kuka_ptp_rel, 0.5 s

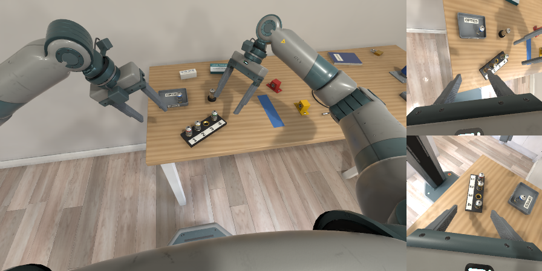R joints 61 38 -49 93 -81 101 -68, 583 -172 88, -26 48 -84, 88 48 0, 102. L joints 71 40 -61 126 83 -90 85, 523 95 142, 14 -36 -92, 5 -93 37, 79. Torso joints 688. Camera 127 -11 552, 56 -9 -82, -15 -99 0

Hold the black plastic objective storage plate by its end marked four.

R: PTP_REL {A1 -0.04, A2 -0.09, A3 0.09, A4 -0.26, A5 0.08, A6 0.17, A7 -0.08}
L: PTP_REL {A1 3.30, A2 -7.77, A3 -5.56, A4 -3.92, A5 -0.63, A6 -4.73, A7 -14.97}
L: GRIP(69.5)
